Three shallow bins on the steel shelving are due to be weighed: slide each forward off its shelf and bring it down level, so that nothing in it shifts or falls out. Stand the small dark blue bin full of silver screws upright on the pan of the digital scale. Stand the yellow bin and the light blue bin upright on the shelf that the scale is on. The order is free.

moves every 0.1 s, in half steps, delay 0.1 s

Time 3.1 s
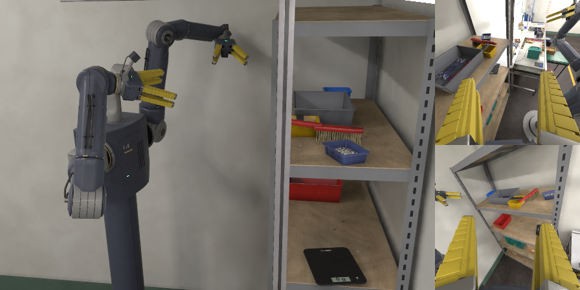C519 R459572608587519546536538415110e404638543 L512573748517538409403492479110e438543744

hold
E508510
E528534
E550560
E561573
E553563
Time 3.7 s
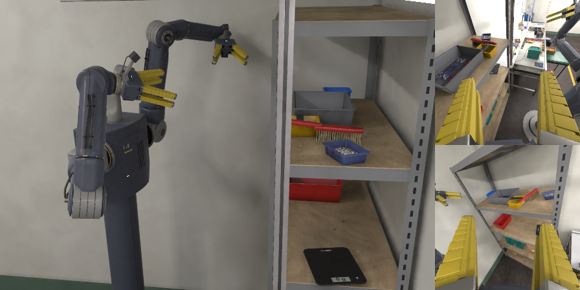C519 R459572608587519546536538415110e404638543 L512573748517538409403492479110e438543744

hold
hold
hold
hold
hold
hold
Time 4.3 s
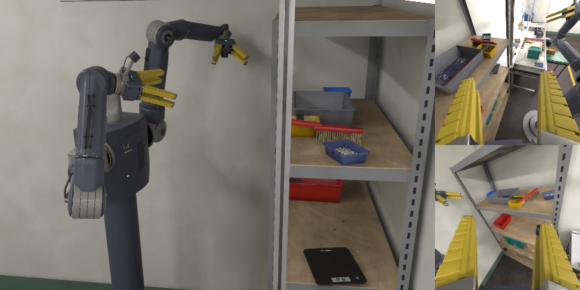C519 R459572608587519546536538415110e404638543 L512573748517538409403492479110e438543744

hold
R508502504498498500500
R518504507494496502500
R535506512488492505500
R551508520482490507500
R569514529476486507500
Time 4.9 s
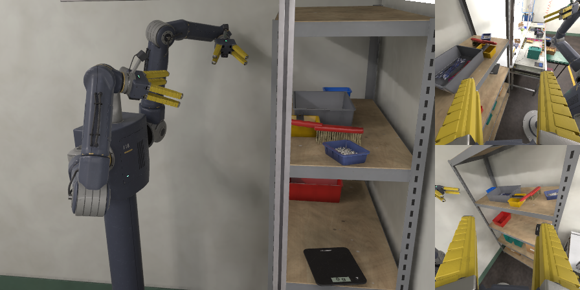C519 R465573610584524548539533414110e407637544 L512573748517538409403492479110e438543744

R584516534474482507500
R590516538472480509500
R590518540470478509460
R590518542470478507460
R592518544472478507460
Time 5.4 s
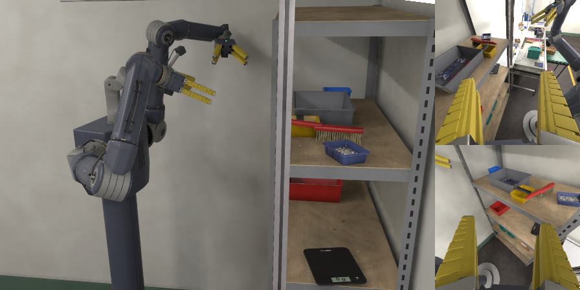C519 R488578621572544554554514417110e421628552 L512573748517538409403492479110e438543744

R594518546472478507500e567460553
R592518548472476505500
R592518548472476503460
R592518548474476503460
R592520548474474503460
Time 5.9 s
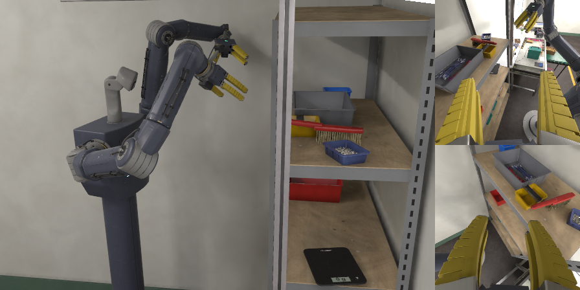C519 R514583634556563555572498430069e438616567 L512573748517538409403492479110e438543744

R592526548474472503463
R592530544476472501500
R592534540476474499500
R590540536478474497500
R586544532480472495500
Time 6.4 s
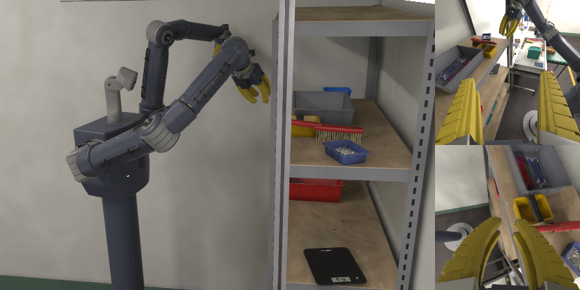C519 R538591646539576551588486454026e453603590 L512573748517538409403492479110e438543744

R573542523482476495500
R557536515486482495500
R539526510492488494500
R524516505496492496500
R512508501
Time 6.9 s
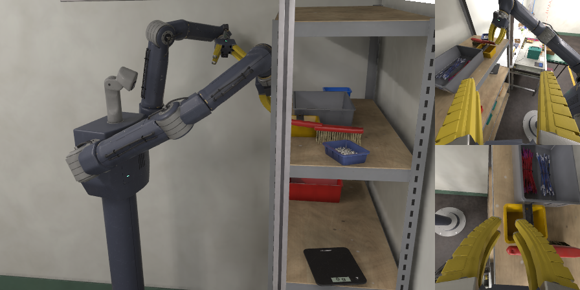C519 R554601652533581549594478474026e463600611 L512573748517538409403492479110e438543744

R504502502498500500500
hold
hold
hold
R502504500498498500500
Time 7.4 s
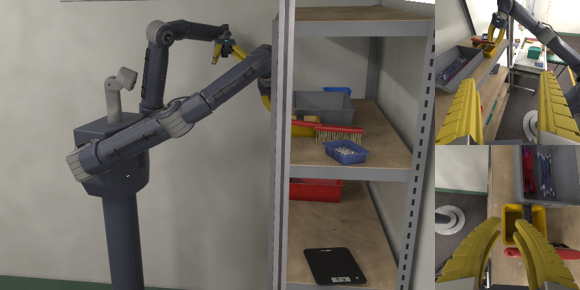C519 R555601652533581548594477474026e464600614 L512573748517538409403492479110e438543744

R502510502494498500500
R504518506490496502500
R506528506486496503500
R508536510484496505500
R508540508486496507500
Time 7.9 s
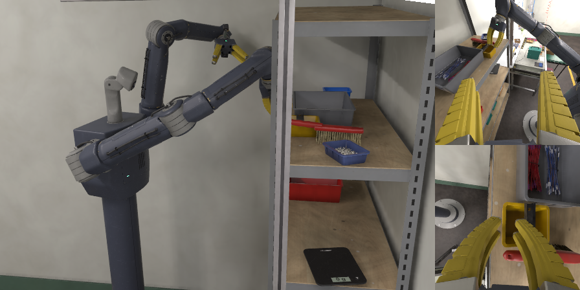C519 R556607653529587541595477480026e465600619 L512573748517538409403492479110e438543744

R506536508488498507500
R506536508490500506500
R506534508490500506500
R504534508492500506474
R502526506492500504500
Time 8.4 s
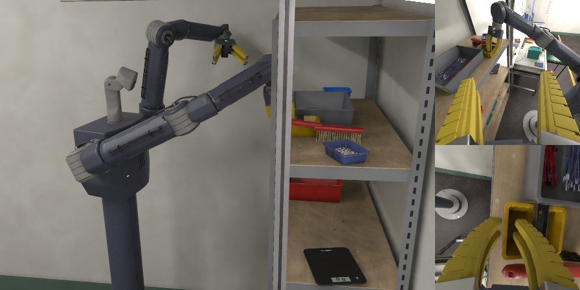C519 R558616655524591533597481483026e468601624 L512573748517538409403492479110e438543744

R502518502494500502500
R502510502
hold
hold
hold
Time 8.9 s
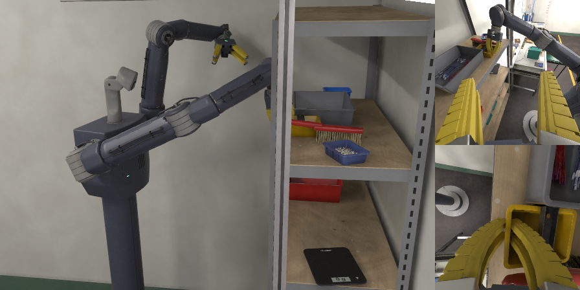C519 R558620656522593530597482483001e469603625 L512573748517538409403492479110e438543744

hold
hold
R496500502500504500500
R488500507500508500500
R473500515500512498500e489516436
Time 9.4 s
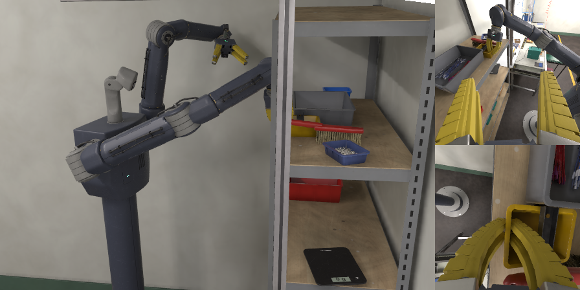C519 R558620656523593530597482481001e469603624 L512573748517538409403492479110e438543744

R457500522500516494500
R441500529500518494500
R427500533500516494500
R421500534500510496500
R417500532500502498500
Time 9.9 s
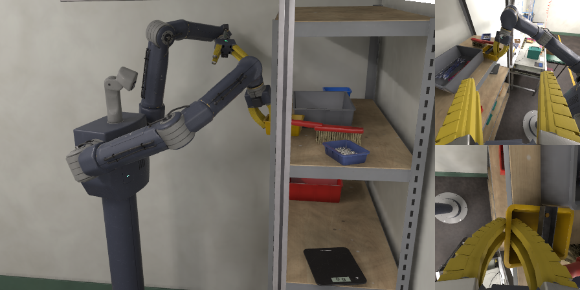C519 R543620663532591524592476467001e464607605 L512573748517538409403492479110e438543744

R417500530500492498500
R415500528500486500500
R415498524500480502500e487510471
R417498524500476502500
R427504519500478502500
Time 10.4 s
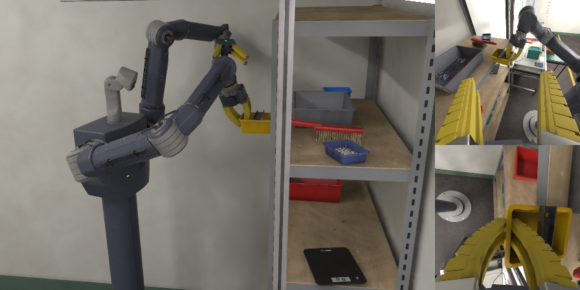C519 R520620670531591527594474477001e459609594 L512573748517538409403492479110e438543744

R439512515500482502500
R458534508500484502500
R476560499500488502500
R494582490500492502500e507568472
R505596484e507580472
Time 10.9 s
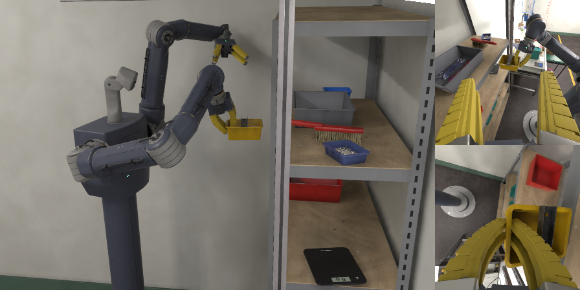C519 R508630672527591531596475490001e457616587 L512573748517538409403492479110e438543744

R513602481500498500500
R515604481
R517604481
R517604481500502500500
R517604481500504500500e493578482
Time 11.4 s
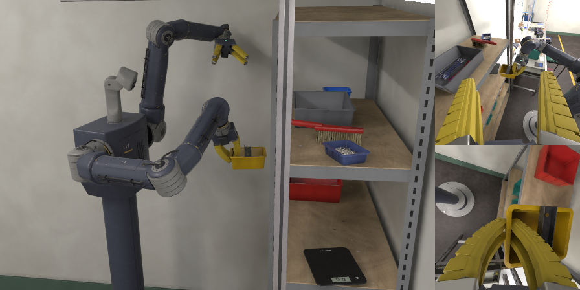C519 R511658667526591532597476492001e458637580 L512573748517538409403492479110e438543744

R515604483500506498500e491580484
R517604485500506498500e489574488
R517604485500506500500e490570490
R519604485500508500500e488570495
R523602485500510498500e488568499
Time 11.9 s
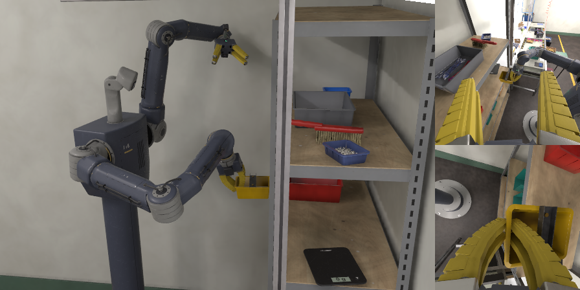C519 R516687663527591531596476486001e455658576 L512573748517538409403492479110e438543744

R533598486500510498500e492564504
R543592486500510500500e499558512
R559578487500510500500
R573564487498510498500
R584546488498510498500
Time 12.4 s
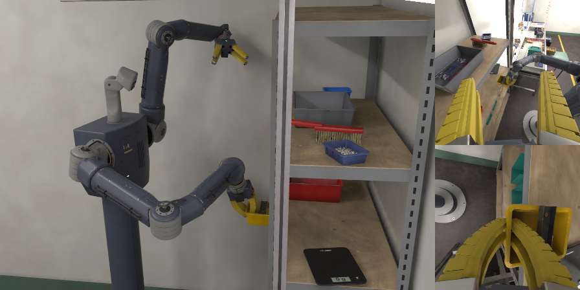C519 R529712659529591528595476478001e454674579 L512573748517538409403492479110e438543744

R592528490500508498500
R596514490500508496500
R596506490500508496500
R586508492498506498500
R570512495498504498500e530502551
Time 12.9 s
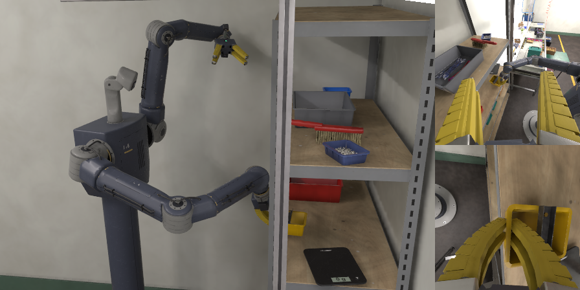C519 R553720657532591526593476471001e463676591 L512573748517538409403492479110e438543744

R544518498
R520520499500502498500
R506518500
R502514500500502498519
R502508500
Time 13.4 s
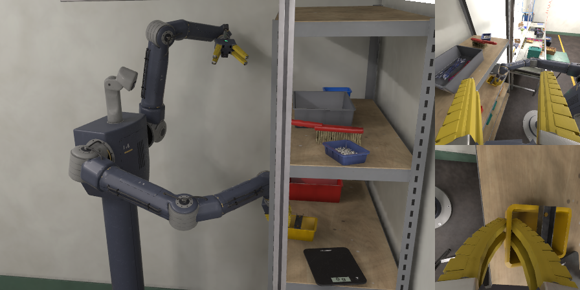C519 R561725656532591525592476470001e467678599 L512573748517538409403492479110e438543744

R500504500
hold
R500500500
hold
hold
hold
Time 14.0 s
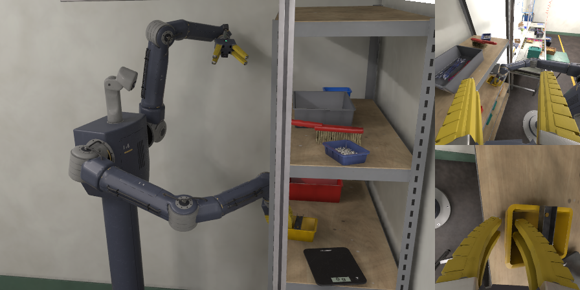C519 R561726656533591525592475469026e467679599 L512573748517538409403492479110e438543744

hold
R498492498
R496480496
R494464492
R490450490
R480442491
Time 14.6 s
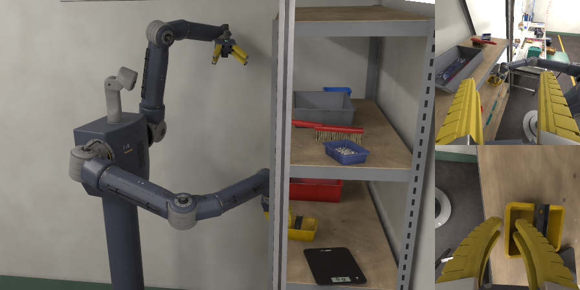C519 R560719655533591525592475469026e467674596 L512573748517538409403492479110e438543744

R470440493
R450446496500498500500
R432454503
R416466510e468496453
R407476514502498502540
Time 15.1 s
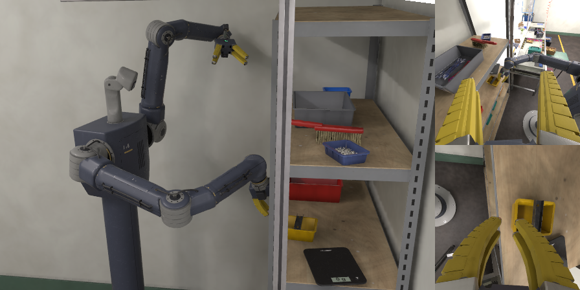C519 R547706654534591525592474470026e462668587 L512573748517538409403492479110e438543744

R407482514502498502540
R409484514502498502540
R423490514502496502540
R439496513502496500540
R460500510502498500540
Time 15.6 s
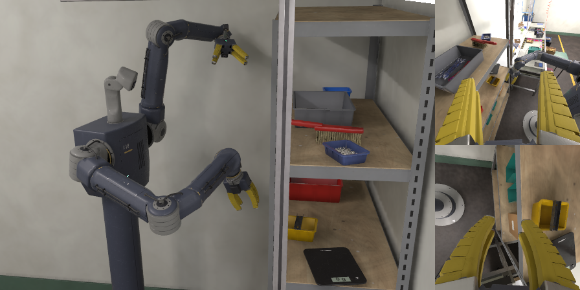C519 R524701658534590527592474471057e454668576 L512573748517538409403492479110e438543744

R478504505502498502540
R492504502500498502532
hold
hold
R500500500
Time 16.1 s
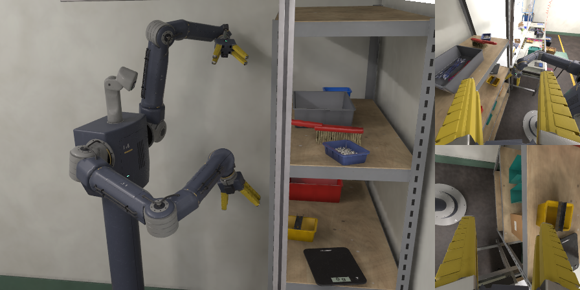C519 R519702659533590527592474472110e452669574 L512573748517538409403492479110e438543744

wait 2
L502500500
L510500500500496502500
L524502501502490506500
L542504500503484512500
L558506499503478516500e535510480
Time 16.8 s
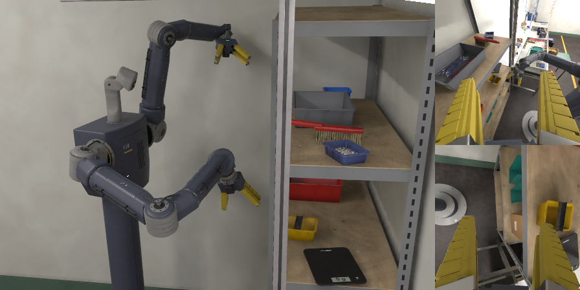C519 R519701659533590527593474472110e452669574 L516573748520540410404489474110e440543743

L574510501505472518500e543514476
L588512504507466518500e553520468
L602516505509460520500e560526461
L612522507511454520500e566532455
L621528510513452517500e568538453
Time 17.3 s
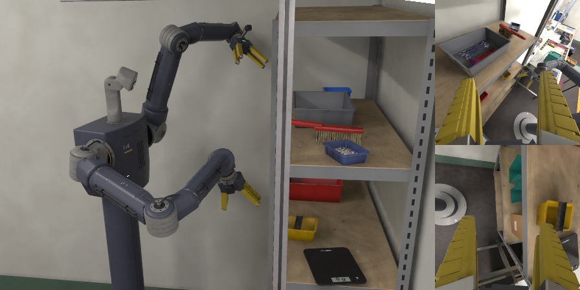C519 R519702659533590527593474472110e452669574 L539576749538550422420475445110e453548736

L625532516515450513500e572544453
L625534518515448511500e572550451
L623534518516448507500e568554449
L619534519518448501500e564558449
L613532519520452497500e560560451
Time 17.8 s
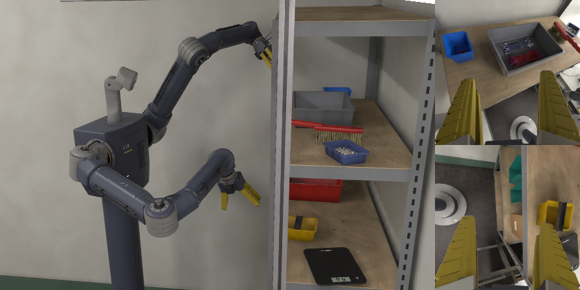C519 R519702659533590527593474472110e452669574 L576586755562565457460479411110e476563723

L603530515520458495500e556560455
L593526512518462491500e550558460
L583522510516468489500e542556464
L570516505516474489500e537550470
L556514501514478489500e527542473
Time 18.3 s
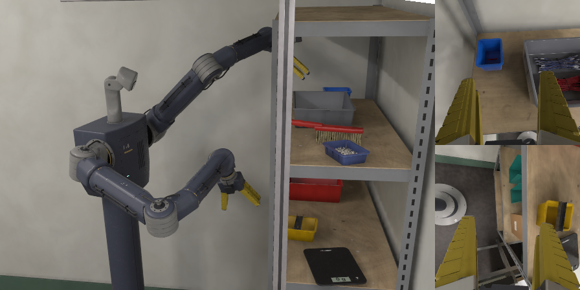C519 R519701659533590527593474472110e452669574 L598592758574566487488494401110e488575715

L542510500512484491500
L528506499508490494500
L516504499504494496500
L506500500
hold
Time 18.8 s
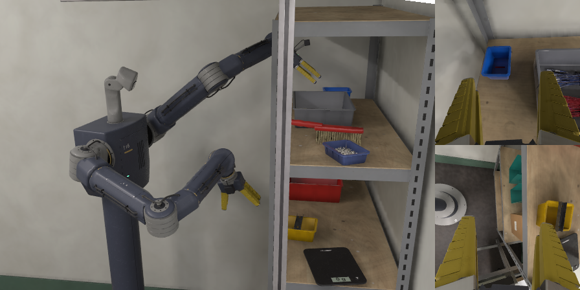C519 R519702659533590527593474472110e452669574 L607594758578563500499502400110e493583711

hold
hold
L506502502
L514504507500502500500
L529508515500504500500
L541508518498506500500
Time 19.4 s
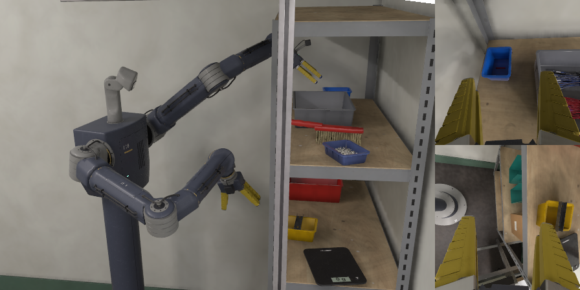C519 R519702659533590527593474472110e452669574 L608595759578563500499502400110e494584712

L553512524498506500500
L561514529498508500500
L557514527498508500500
L547512522498506498500
L531506513
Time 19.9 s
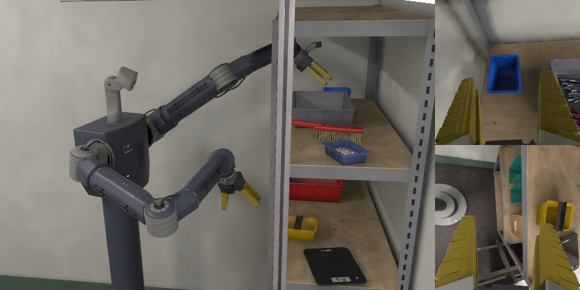C519 R520702659533590527593474472110e452669574 L622598765577564495492500400110e505588729

L518504507500502498500
L510502504
hold
hold
L500498500
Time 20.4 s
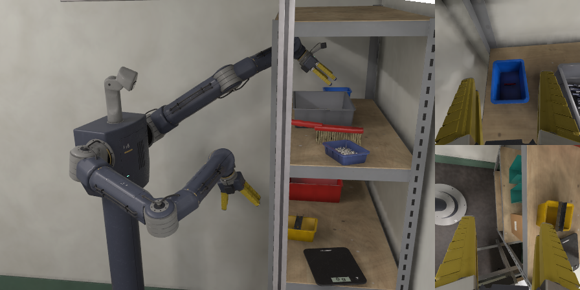C519 R519702659533590527593474472110e452669574 L627599767577563493491500400110e509590735

hold
hold
L502508500500502500500
L508518498500504500500
L514530497500504500500
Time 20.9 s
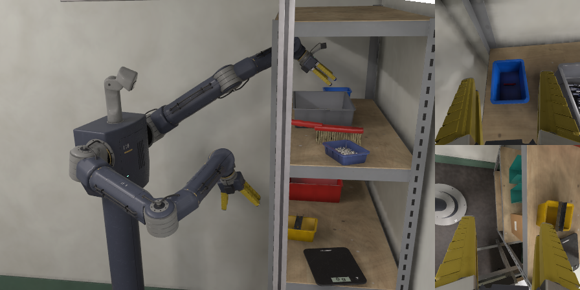C519 R519701659533590527593474472110e452669574 L628600767577563492490500401110e509590735

L518536497500504500500
L518538497
L518538499
L516536497
L514534497500500500460
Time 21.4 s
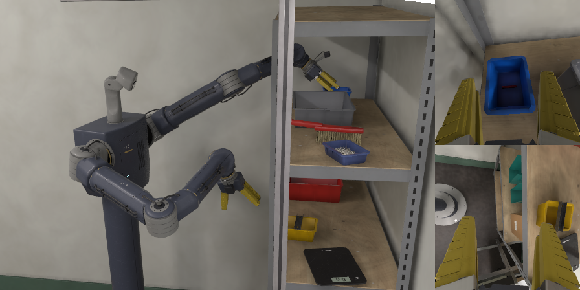C519 R519702659533590527593474472110e452669574 L633611767577563490487500401110e513596735

L512526497500500500460
L508518500500500500460
L504510500500500500460
L502506500500500502460
hold
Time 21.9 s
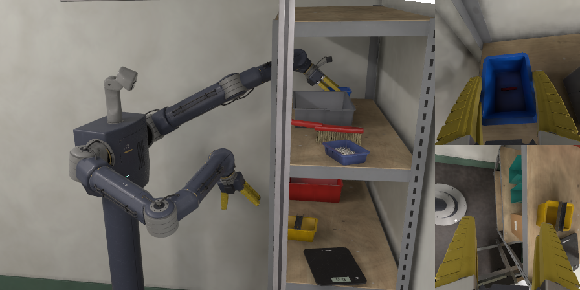C519 R519701659533590527593474472110e452669574 L635615766577563490487500401084e514599735

hold
hold
hold
L492504498e491490486
L480504497500496498500
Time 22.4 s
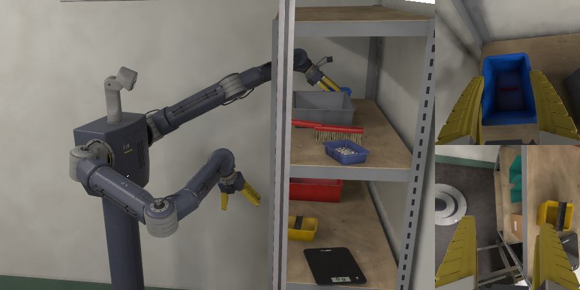C519 R519702659533590527593474472110e452669574 L635615766577563490487500401081e514599736

L462504494500492498500
L446504491500490500500
L427504489500492500500
L416504492
L412506494500502502500
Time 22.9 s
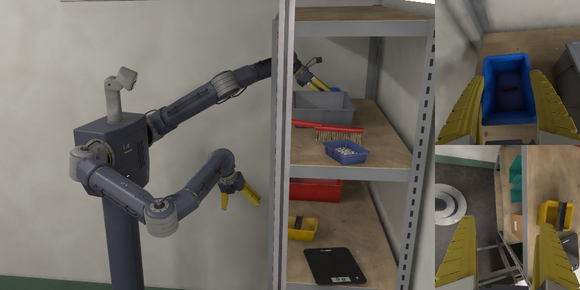C519 R519702659533590527593474472110e452669574 L618615764578563495493500400081e503592717

L412506496500508502500
L410506498500514500500
L410504500500520500500
L410506502500524502500
L410506504500528502500
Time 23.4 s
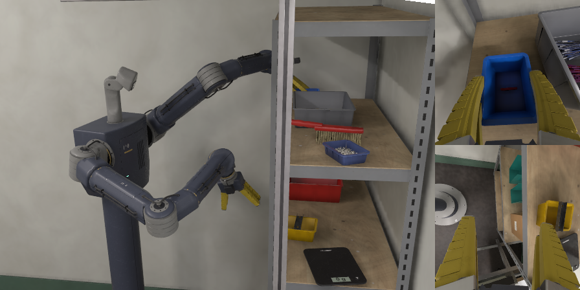C519 R519701659533590527593474472110e452669574 L596615763577563486482500402081e492584709

L410504502500530500500
L412504502500530500500
L410504504500530502500
L410504504498530500500
L410504504498530500500
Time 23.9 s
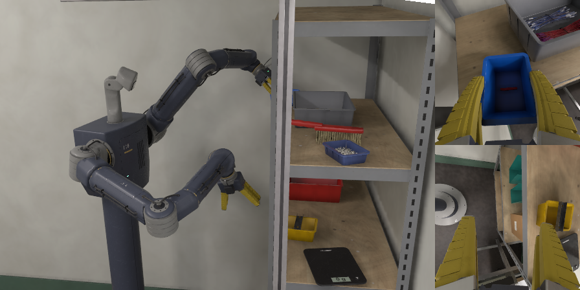C519 R519702659533590527593474472110e452669574 L569615764570563465454501411081e479568715

L408504502500530502500
L408504502500530502500
L410502504498528502500
L418502504498526502500
L428506503500524502500
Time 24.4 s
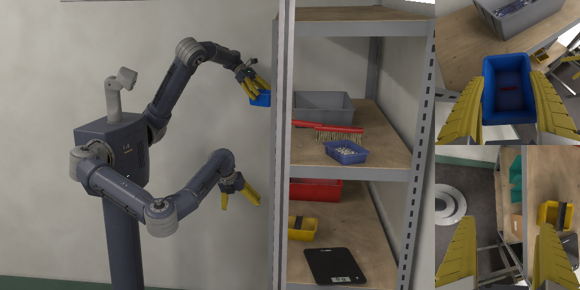C519 R519702659533590527593474472110e452669574 L548615765560562449435500424081e471560721

L446522499500520502500
L466544494500514502500
L487570487500508502500
L503586482
L515596479
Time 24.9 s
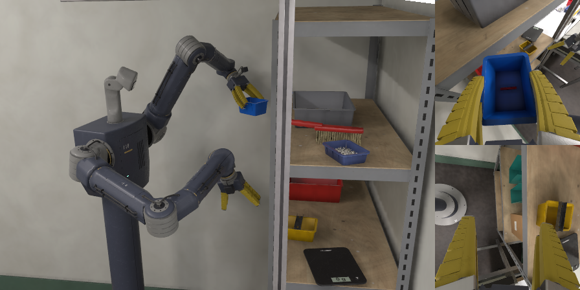C519 R519701659533590527593474472110e452669574 L538627763552563442426500433081e471559725

L519600477
L521602475
L519602469
L514600463500502500500
L510598459500506500500e551560478
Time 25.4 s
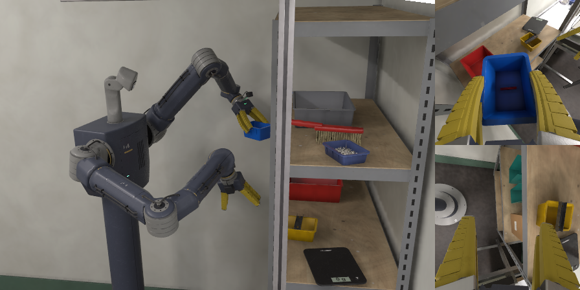C519 R519702659533590527593474472110e452669574 L543655755551563442425500434081e486571721

L506594456502508500500
L504594450502510500500
L499592444500510500500
L499590442500512500500
L499588442500514500500e531564471
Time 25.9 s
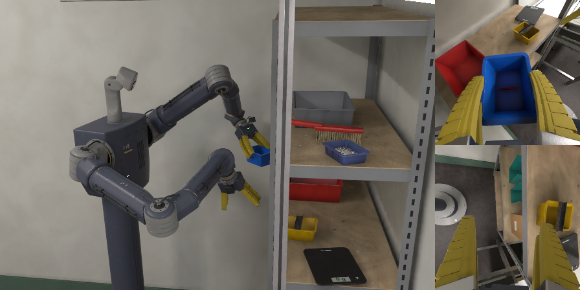C519 R520702659533590527593474472110e452669574 L544681742547563438420500440081e499587715

L499586440500514500500e528568467
L507582438500512500500
L515576433500512500500
L527568431500514500500
L539558430500512500500
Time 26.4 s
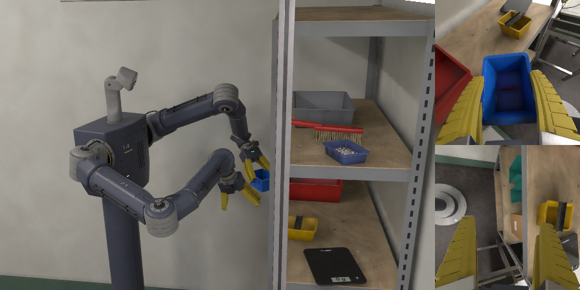C519 R519702659533590527593474472110e452669574 L547704724538563432413500451081e506605707

L549544430500510500500
L559530429500510500500
L567518433500508500500e495534470
L573508437500506498500
L573502439500506498500
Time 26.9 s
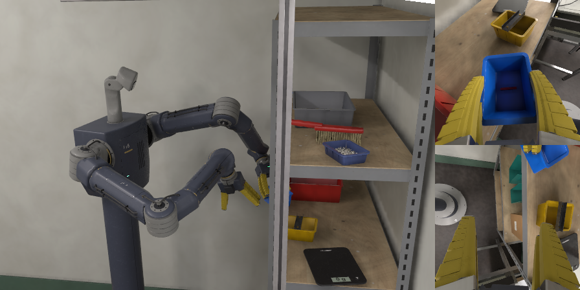C519 R519702659533590527593474472110e452669574 L563714705530563428408499461081e506617698

L573502443500506498500
L564508449502504500500
L552514458500502500500
L533518474500502498500
L518520491
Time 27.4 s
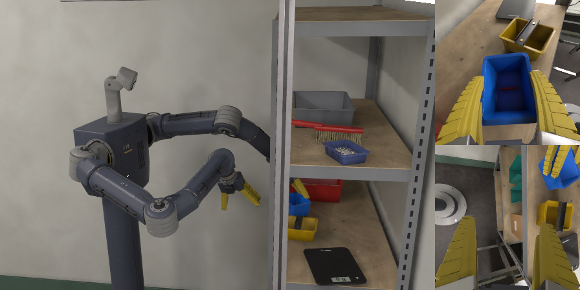C519 R519702659533590527593474472110e452669574 L579717691526563427406499466081e508625697

L506520500
L502516502500500500525
L500510502
hold
hold
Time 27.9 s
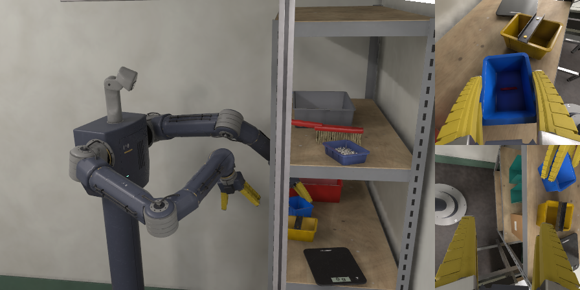C519 R519701659533590527593474472110e452669574 L581721690526563427406500466095e509629697

L500504500
hold
hold
hold
hold
R500492496502502502500 L498490504
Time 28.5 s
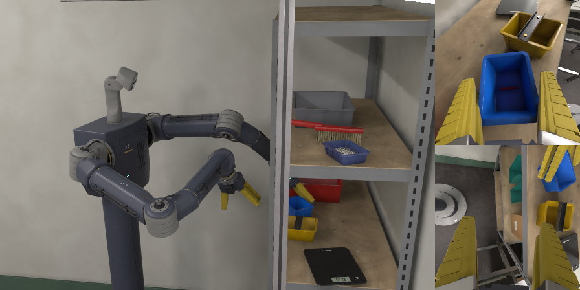C519 R519702659533590527593474472110e452669574 L581722690526563427406500466110e509630697

R500482492502506504500 L496480508
R499468486502510506500e502484498 L495466514
R499452480504516510500e502476496 L491454522
R499434470507522514500 L483444529
R500418464507526516500 L472444535500500504500
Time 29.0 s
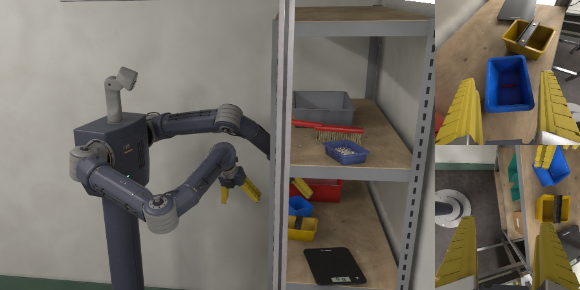C519 R519693655530591527591481462110e452666573 L579713694527563427406500466110e508624698

R502408464507530516500 L454458544498502508500
R504402464507532516500 L434474549498504510500
R504400464507532514500 L418488550499504512500
R506398464507532512465e500434502 L408496544499504514500e497474512
R511400467504532508500e500434506 L404500540497504514500e496480510
